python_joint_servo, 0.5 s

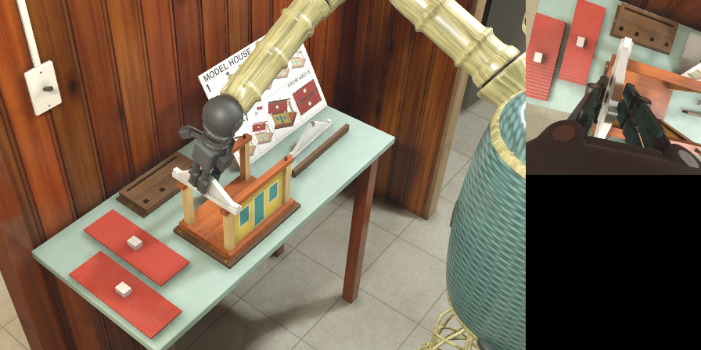R joints 120 17 53 103 95 60 96, 770 17 221, 29 -8 -95, -29 -96 0, 28. Torso joints 665. Camera 168 1061 1302, 30 -68 -67, -92 -40 0
arm.servo_j([2.092, 0.302, 0.928, 1.792, 1.661, 1.053, 1.674])
arm.gripper.move(0.028)
torso.move(0.665)

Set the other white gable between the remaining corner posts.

arm.servo_j([2.139, 0.318, 0.958, 1.787, 1.719, 1.095, 1.629])
